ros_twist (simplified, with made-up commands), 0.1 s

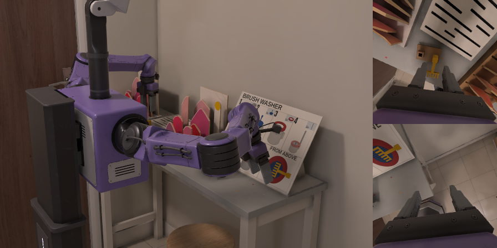R 444 -323 942, 34 -7 -94, -19 -98 0, 72. L 525 565 921, 0 0 -100, 38 -93 0, 40. Base. Camera -539 -1400 1595, 52 79 -32, 84 -54 0

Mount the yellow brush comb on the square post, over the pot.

right_twist: {linear: {x: 0.000, y: 0.000, z: 0.000}, angular: {x: 0.00, y: 0.00, z: 0.00}}
right_gripper: {position: 0.072}
left_twist: {linear: {x: 0.003, y: 0.004, z: -0.036}, angular: {x: 0.00, y: 0.00, z: 0.00}}
left_gripper: {position: 0.040}
cmd_vel: {linear: {x: 0.000, y: 0.000}, angular: {z: 0.00}}
